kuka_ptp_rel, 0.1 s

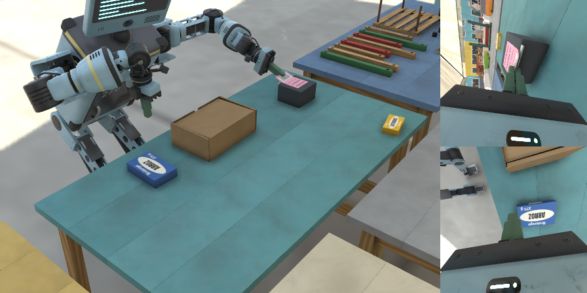R joints 148 43 -86 97 112 -102 -33, 517 -206 173, -1 9 -100, 100 2 -1, 0. L joints 129 93 -95 120 35 -33 -31, 584 470 89, 93 0 -37, -37 0 -93, 0. Torso joints 248. Base. Camera 1655 -1156 990, -55 63 -54, 76 65 -1

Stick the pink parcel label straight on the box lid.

R: PTP_REL {A1 -0.06, A2 -0.09, A3 -0.04, A4 -0.17, A5 -0.05, A6 0.01, A7 -0.10}
R: GRIP(0.2)
L: PTP_REL {A1 0.60, A2 0.03, A3 1.64, A4 0.01, A5 3.25, A6 -1.31, A7 -2.58}
L: GRIP(0.3)
